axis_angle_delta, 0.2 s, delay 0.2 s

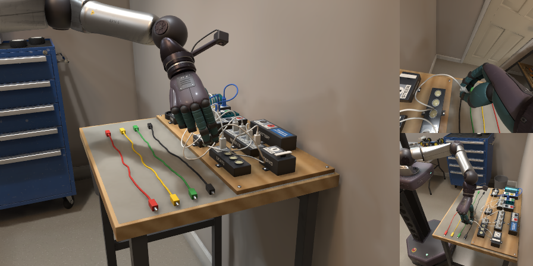R 560 -190 923, 27 -9 -96, -32 -95 0, 4, tips 15 37 124, 24 56 126, 6 56 125, -10 43 56, -22 42 51. Base. Camera 265 -842 1190, 36 87 -34, 92 -39 -2

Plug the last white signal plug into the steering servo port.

position: 5.7 -0.6 1.3; rotation: -0.26 -0.90 0.35 19.5; gripper: 0.0; thumb: 0.2 2.1 -0.8; index: -0.2 -1.1 -0.4; middle: 0.0 -1.0 -0.5; ring: 0.0 0.0 0.0; little: 0.0 0.0 0.0
base: 0.0 0.0 0.0
